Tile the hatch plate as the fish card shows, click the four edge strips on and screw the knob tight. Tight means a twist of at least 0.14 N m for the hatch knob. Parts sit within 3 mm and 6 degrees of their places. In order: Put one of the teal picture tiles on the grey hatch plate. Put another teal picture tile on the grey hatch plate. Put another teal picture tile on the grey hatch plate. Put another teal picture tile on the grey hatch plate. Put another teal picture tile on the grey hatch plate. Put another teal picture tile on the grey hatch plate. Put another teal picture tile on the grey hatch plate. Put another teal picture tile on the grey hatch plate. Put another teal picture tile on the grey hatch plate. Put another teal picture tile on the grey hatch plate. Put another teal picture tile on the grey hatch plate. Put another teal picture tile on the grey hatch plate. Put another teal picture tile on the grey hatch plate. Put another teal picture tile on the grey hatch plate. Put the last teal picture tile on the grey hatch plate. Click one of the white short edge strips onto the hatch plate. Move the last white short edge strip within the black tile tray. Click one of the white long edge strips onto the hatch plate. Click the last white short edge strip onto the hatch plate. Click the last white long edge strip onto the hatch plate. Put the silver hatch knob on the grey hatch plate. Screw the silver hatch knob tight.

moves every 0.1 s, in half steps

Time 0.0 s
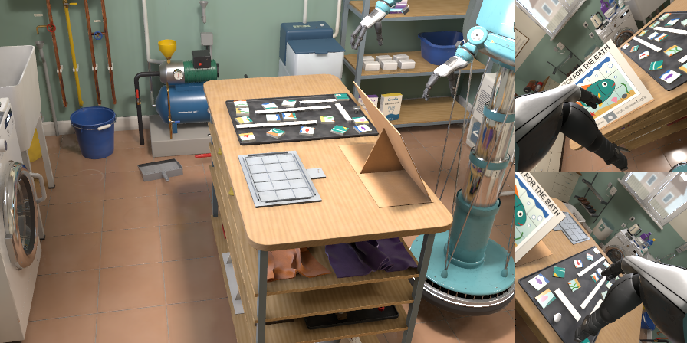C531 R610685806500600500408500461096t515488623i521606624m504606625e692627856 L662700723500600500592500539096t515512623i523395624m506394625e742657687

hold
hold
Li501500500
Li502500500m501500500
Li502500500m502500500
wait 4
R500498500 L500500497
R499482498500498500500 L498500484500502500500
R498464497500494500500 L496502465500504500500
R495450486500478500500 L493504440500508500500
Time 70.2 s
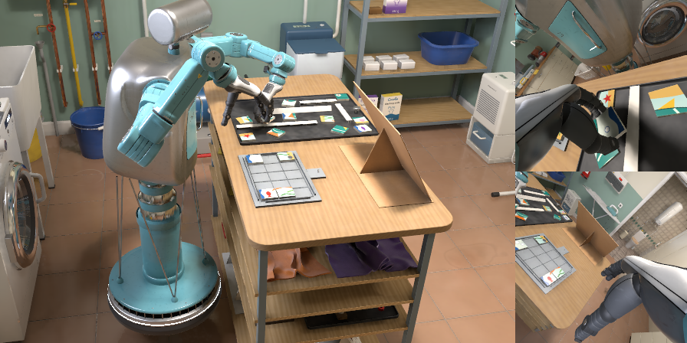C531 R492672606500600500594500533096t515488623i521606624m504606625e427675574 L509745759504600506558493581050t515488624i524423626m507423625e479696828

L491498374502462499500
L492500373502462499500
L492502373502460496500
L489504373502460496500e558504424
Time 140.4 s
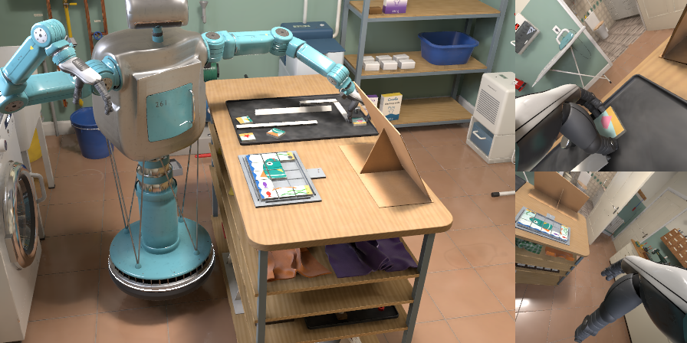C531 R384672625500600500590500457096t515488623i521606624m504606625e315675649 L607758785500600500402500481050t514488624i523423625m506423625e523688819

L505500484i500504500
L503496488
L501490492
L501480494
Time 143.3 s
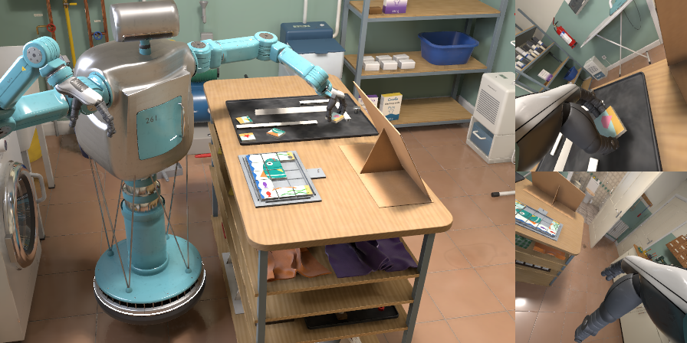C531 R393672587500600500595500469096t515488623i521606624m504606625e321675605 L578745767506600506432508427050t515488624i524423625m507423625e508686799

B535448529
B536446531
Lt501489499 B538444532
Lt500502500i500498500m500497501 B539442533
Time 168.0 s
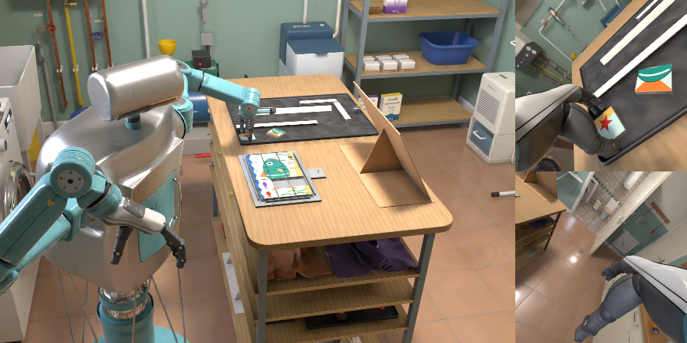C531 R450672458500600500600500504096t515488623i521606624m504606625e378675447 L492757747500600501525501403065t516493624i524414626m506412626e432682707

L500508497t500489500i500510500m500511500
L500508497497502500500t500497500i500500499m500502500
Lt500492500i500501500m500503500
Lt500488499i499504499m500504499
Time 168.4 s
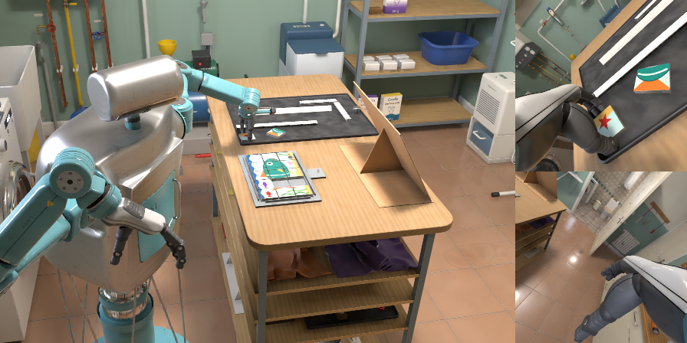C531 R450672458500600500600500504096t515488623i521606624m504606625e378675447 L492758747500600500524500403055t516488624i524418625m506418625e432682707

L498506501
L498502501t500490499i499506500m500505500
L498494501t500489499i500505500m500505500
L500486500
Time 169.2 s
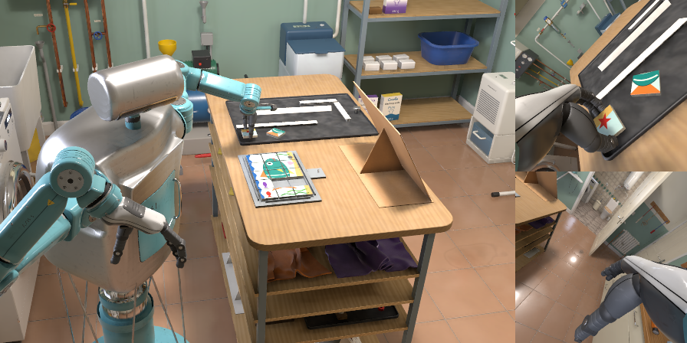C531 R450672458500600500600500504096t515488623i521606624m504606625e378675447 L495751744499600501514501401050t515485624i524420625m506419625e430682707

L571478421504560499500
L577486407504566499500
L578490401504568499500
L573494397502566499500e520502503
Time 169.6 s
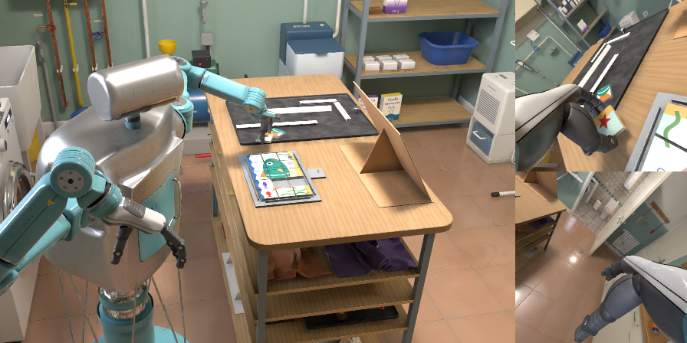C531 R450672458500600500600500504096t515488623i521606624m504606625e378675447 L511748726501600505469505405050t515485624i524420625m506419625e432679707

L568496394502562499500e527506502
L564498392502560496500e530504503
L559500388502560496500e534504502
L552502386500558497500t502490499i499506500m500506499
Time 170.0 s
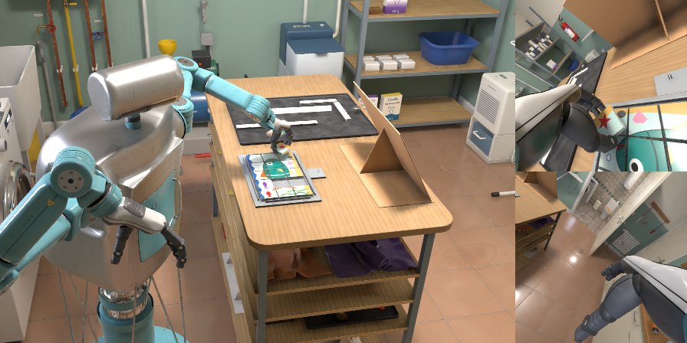C531 R450672458500600500600500504096t515488623i521606624m504606625e378675447 L525747703505600506431507428050t515485624i524420625m506419625e439680708

L546504385500556497500
L542508383502556496500
L537510382502554496500
L527512397500546497500
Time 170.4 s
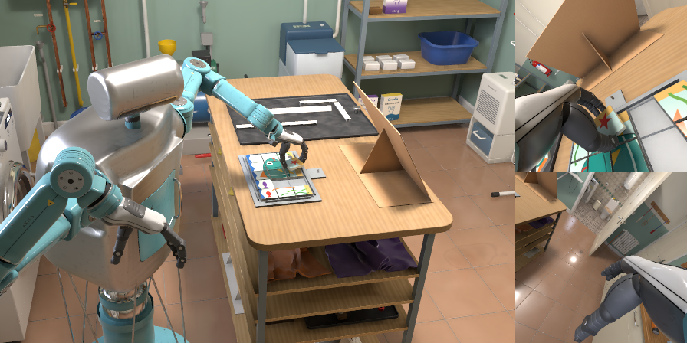C531 R450672458500600500600500504096t515488623i521606624m504606625e378675447 L534749679509599504409510461050t516485625i523420626m506420625e449681707

L519512418499536498500
L511514444499524498500
L506514465499516498500
L504510485
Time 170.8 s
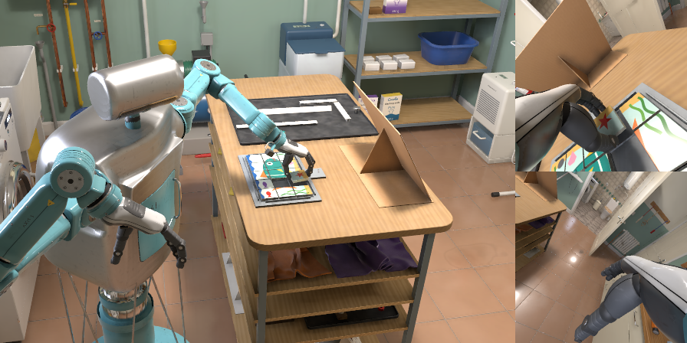C531 R450672458500600500600500504096t515488623i521606624m504606625e378675447 L537752666511599502403511479050t516485625i523420626m506420625e456682706

Lt499489499m500505499
hold
hold
hold
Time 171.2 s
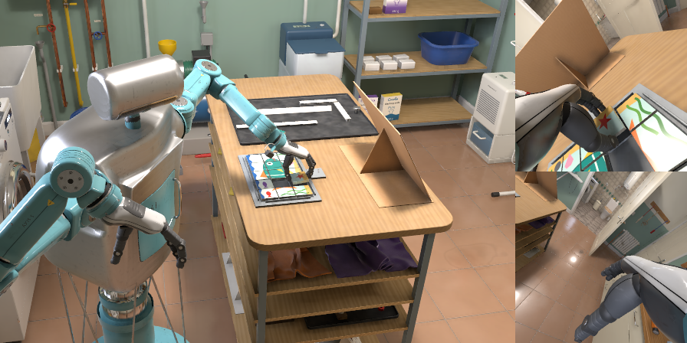C531 R450672458500600500600500504096t515488623i521606624m504606625e378675447 L537752665511599502403511480050t515485625i523420626m506420625e456682706

hold
hold
L498498501
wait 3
L498508501
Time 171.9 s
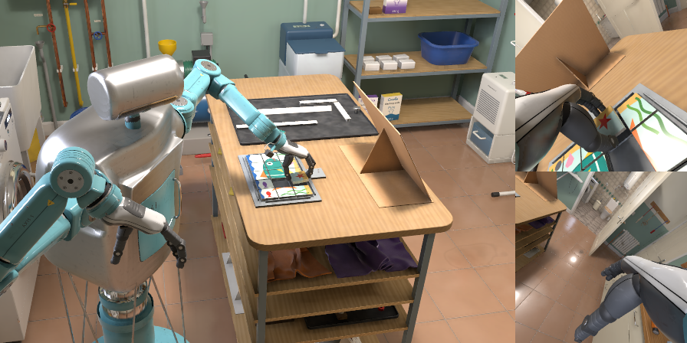C531 R450672458500600500600500504096t515488623i521606624m504606625e378675447 L537752665511599502403511480050t515485625i523420626m506420625e456682706

L496516501
L496518501
L497516500
hold
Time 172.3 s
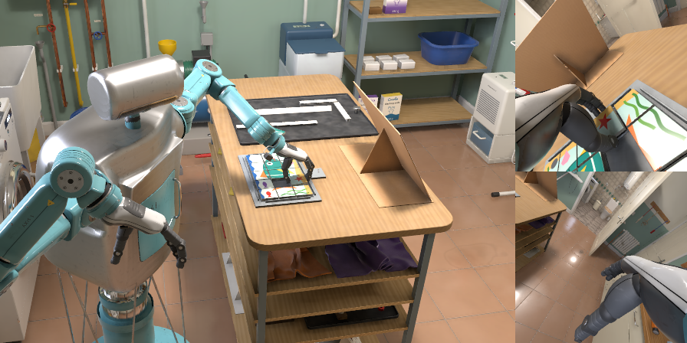C531 R450672458500600500600500504096t515488623i521606624m504606625e378675447 L536755665511599502403511480050t515485625i523420626m506420625e457682706

hold
Lt502489498i500505499
hold
hold
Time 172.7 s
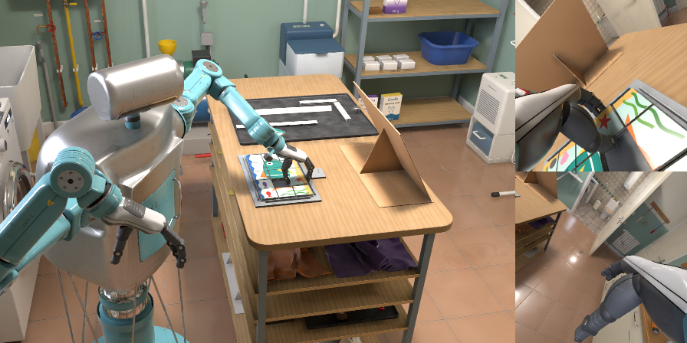C531 R450672458500600500600500504096t515488623i521606624m504606625e378675447 L536756665511599502403511480050t516485624i524420625m506420625e457682706

L500502500t500495500i500503500m500503500
Lt499500500i500500501m499500500
L500502500t499501500i500499500m500499500
L500502500t499501500i500499500m500498500
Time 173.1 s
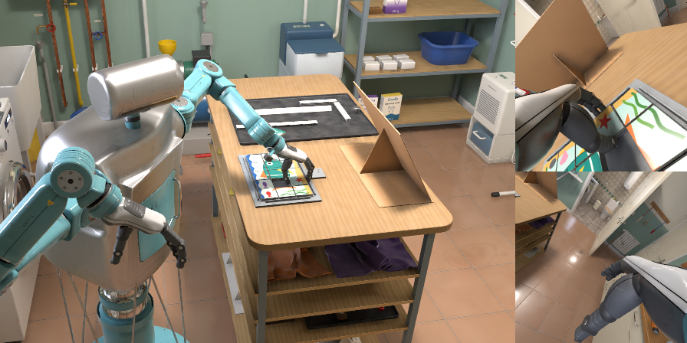C531 R450672458500600500600500504096t515488623i521606624m504606625e378675447 L536756665511599502403511480052t516486624i524419626m506419626e457682706

L500498500t499502500i500498500m500498500
L500494500t500503500i500497500m500497500
L500486500t500510500i500491500m500492500
L500478497500502500500t500511500i500491500m500492500e491502502
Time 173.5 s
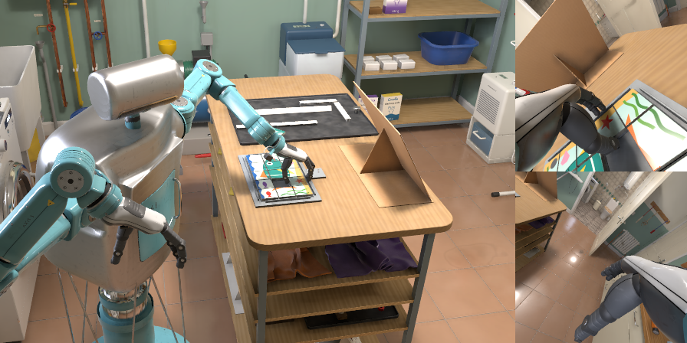C531 R450672458500600500600500504096t515488623i521606624m504606625e378675447 L536755665511599502403511480061t515490624i524414626m506414626e457682706

L504468482500514500500t500508500i500494500e493502500
L506466465501528502500t500503500e496502501
L506470445500546503500
L502476433500558503500
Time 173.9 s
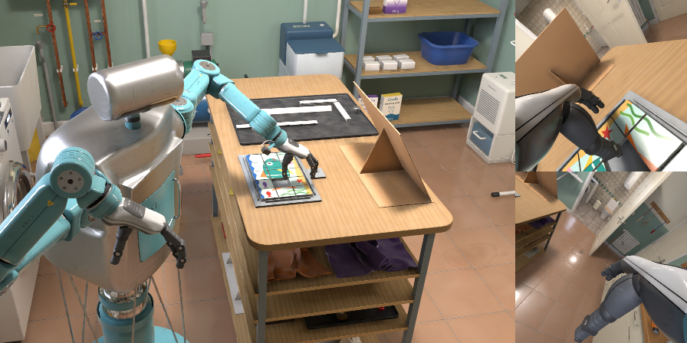C531 R450672458500600500600500504096t515488623i521606624m504606625e378675447 L537748659510600500400510499074t515498624i524409626m506409626e456682706

L496480428500564503500
L489488428501568504500
L481492432501568504500
L476494438500566503500
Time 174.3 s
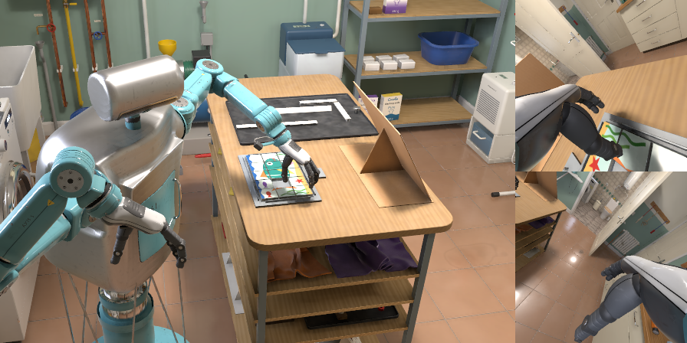C531 R450672458500600500600500504096t515488623i521606624m504606625e378675447 L534745644506600497411507545074t515498624i524409626m506409626e459681706

L474496452501558502500
L476498465501548502500
L482500476501534502500
L488500487500522500500
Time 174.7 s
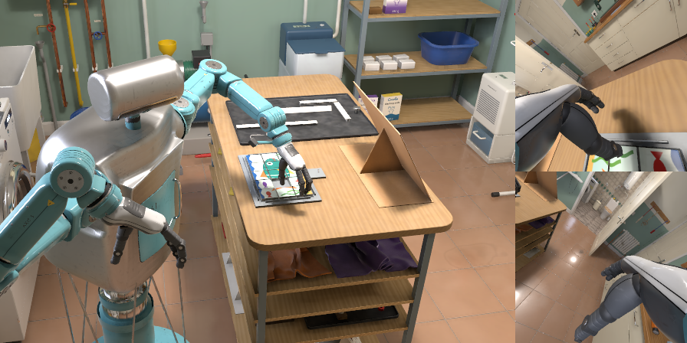C531 R450672458500600500600500504096t515488623i521606624m504606625e378675447 L530745635504600496432506573074t515498624i524409626m506409626e462681705

L494500495500512500500
hold
hold
hold
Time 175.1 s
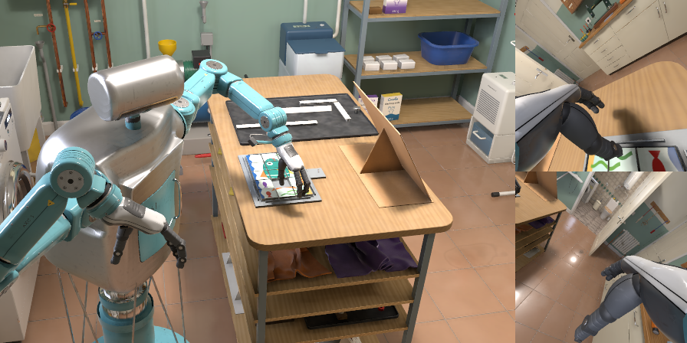C531 R450672458500600500600500504096t515488623i521606624m504606625e378675447 L529745635504600496436506576074t515498624i524409626m506409626e463681705

B499502500
B497506499
B494512497
B491519495
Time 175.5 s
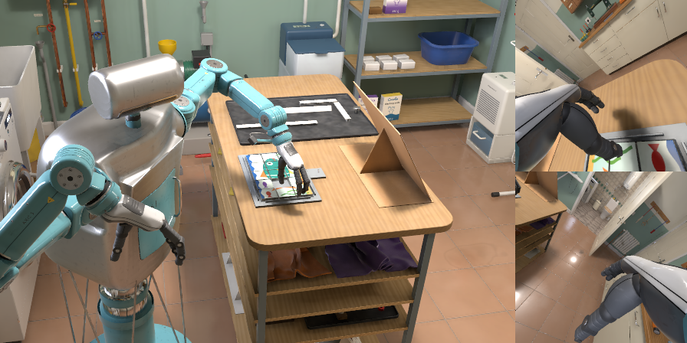C531 R449672462500600500600500503096t515488623i521606624m504606625e377675450 L529745638504600496436506577074t515498624i524409626m506409626e463681707

B487526493
B484532492
B482537491
B480542490
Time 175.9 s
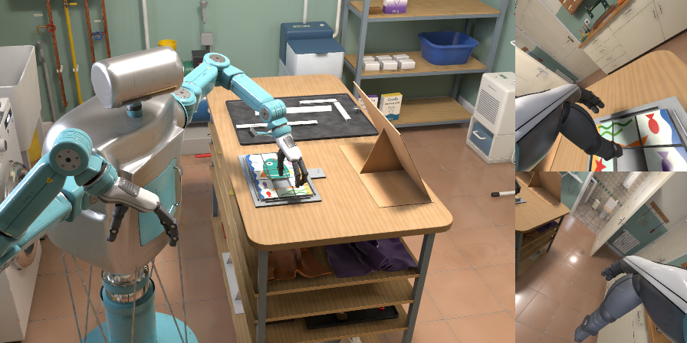C531 R444672477500600500600500501096t515488623i521606624m504606625e373675465 L528744651504600496438506578074t515498624i524409626m506409626e464681721

B478547489
B475551487
B473555486
B472558486
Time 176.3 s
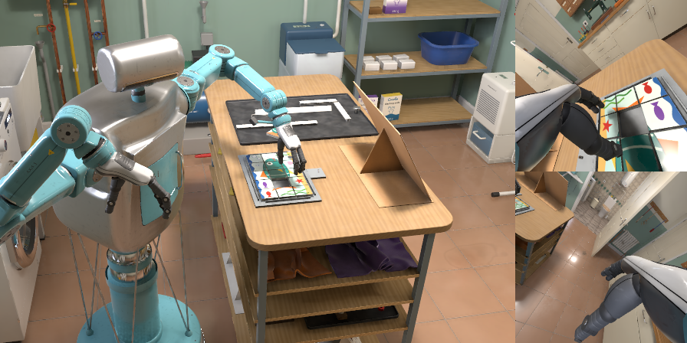C531 R438672501500600500600500497096t515488623i521606624m504606625e366675491 L529744671504600496441506581074t515498624i524409626m506409626e467681743

B471561486
B470563485
B470564484
B470564484
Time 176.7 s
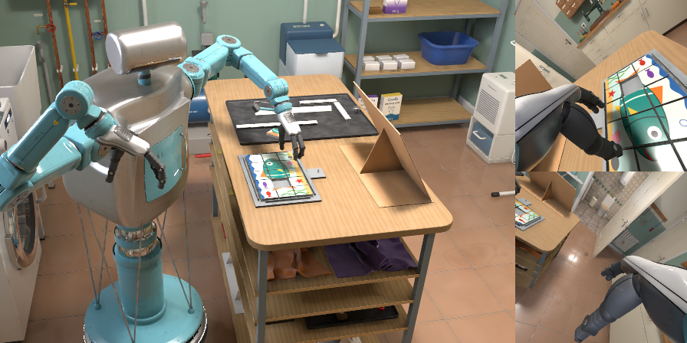C531 R431672530500600500600500492096t515488623i521606624m504606625e360675523 L530744696503600495445506583074t515498624i524409626m506409626e472681770

B470564484
B470563484
B470562485
B471560486
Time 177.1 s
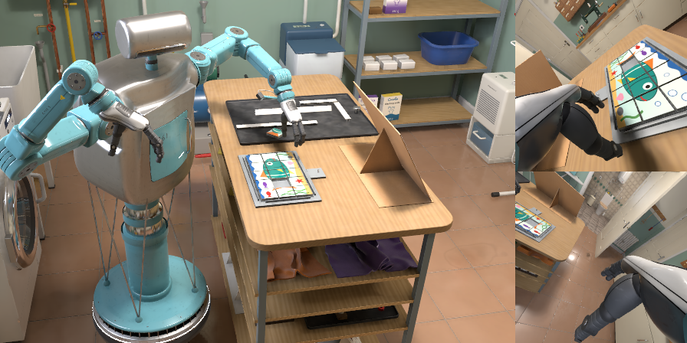C531 R426672559500600500599500487096t515488623i521606624m504606625e354675556 L533745720503600495449506586074t515498624i524409626m506409626e479681797

B473557486
B474553486
B476550488
B478545489
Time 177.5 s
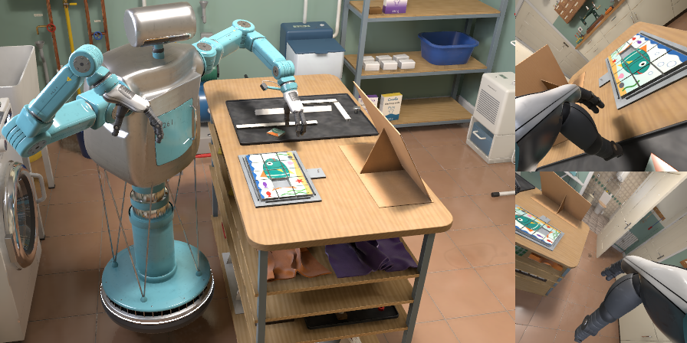C531 R423672581500600500599500484096t515488623i521606624m504606625e351675584 L536745738503600495452506588074t515498624i524409626m506409626e485681820

B481540490
B483535491
B486529493
B489523494
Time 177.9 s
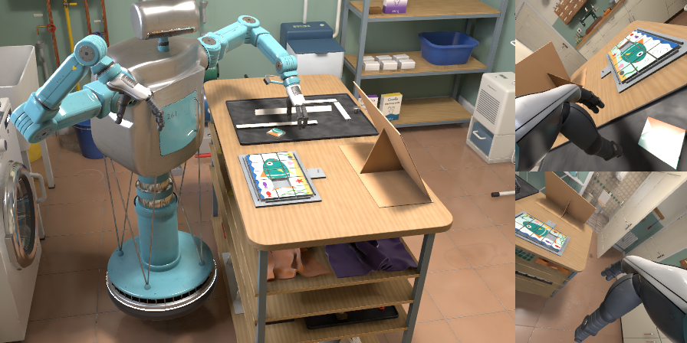C531 R422671599500600500598500481096t515488623i521606624m504606625e349675603 L539745753503600495455506589074t515498624i524409626m506409626e490681835

B492517496
B494511498
hold
hold
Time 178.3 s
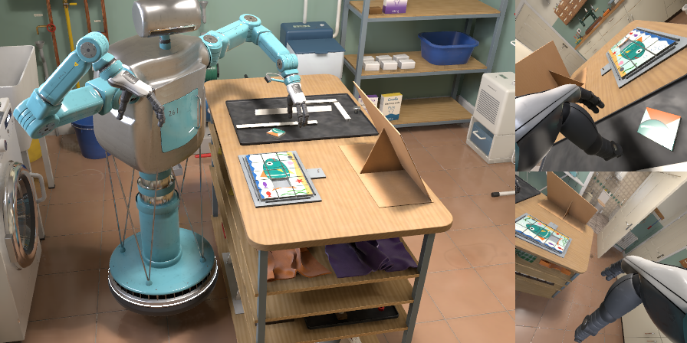C531 R421671604500600500598500480096t515488623i521606624m504606625e349675609 L539745757503600495455506589074t515498624i524409626m506409626e491681840

hold
hold
hold
L495500496500508500500
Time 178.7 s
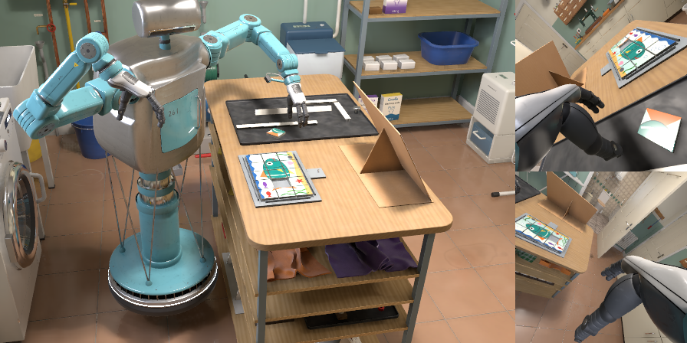C531 R422672603500600500598500480096t515488623i521606624m504606625e349675609 L539745757503600495456506589074t515498624i524409626m506409626e491681840

L487500490501518502500
L478502487501530502500
L471502484501542502500
L465504486503552500500
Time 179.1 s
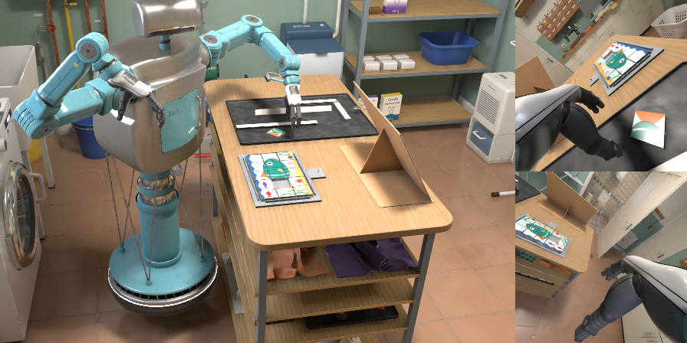C531 R421672603500600500598500480096t515488623i521606624m504606625e349675609 L534745754501600496479504598074t515498624i524409626m506409626e493682839

L462504489503556500500
L459506496503560500500
L460510500503560500500
L465514506503560500500
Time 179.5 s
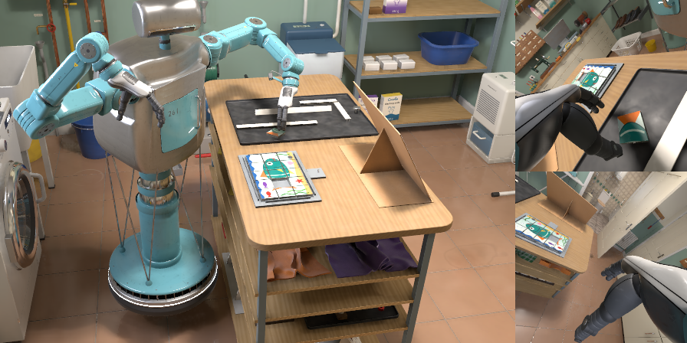C531 R422672603500600500598500480096t515488623i521606624m504606625e349675609 L526746753500600498521502598074t515498624i524409626m506409626e497683837

L468516511504560499500
L475520514504552499500
L481522514502542499500
L488524511500528500500
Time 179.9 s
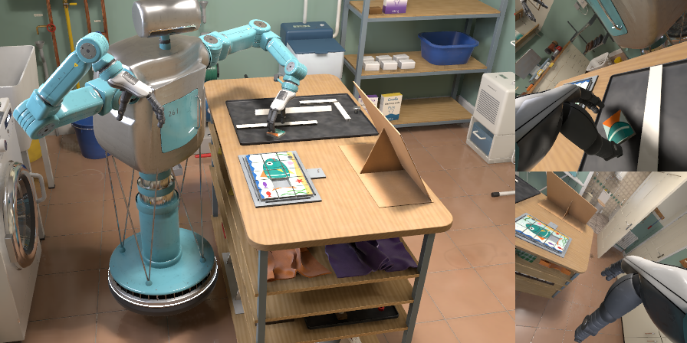C531 R422672603500600500598500480096t515488623i521606624m504606625e349675609 L521751756500600499553501585074t515498624i524409626m506409626e501685834

L493522508500516500500
L497514502
hold
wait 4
L500500497
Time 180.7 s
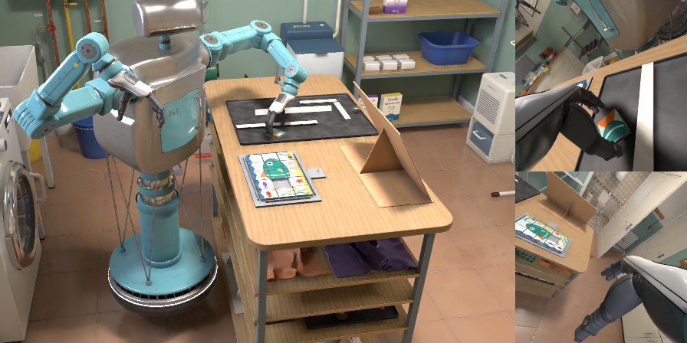C531 R422672603500600500598500480096t515488623i521606624m504606625e349675609 L520753757500600499557501582074t515498624i524409626m506409626e502685833

hold
L502500499
hold
hold
hold
